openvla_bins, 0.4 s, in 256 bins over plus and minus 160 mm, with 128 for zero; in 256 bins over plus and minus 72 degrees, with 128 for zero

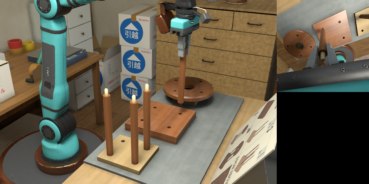R 155 -137 1110, 1 89 45, -62 36 -70, 21. Camera 659, -1 -90 -45

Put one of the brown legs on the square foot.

129 148 138 128 128 128 3
